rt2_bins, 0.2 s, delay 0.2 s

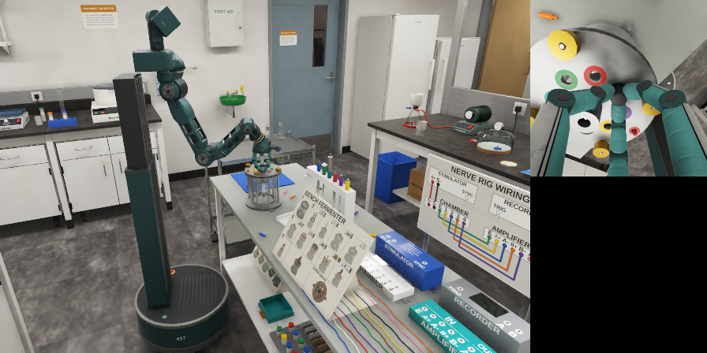R 471 -94 204, 2 -1 -100, -93 -37 -1, 11, tips 0 -14 151, 13 7 151, -12 7 151. Base. Camera 252 -1790 875, 12 92 -38, 99 -14 -2

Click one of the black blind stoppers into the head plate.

0 128 128 131 128 128 128 198 128 128 128 128 128 128 128 128 128 128 128 128
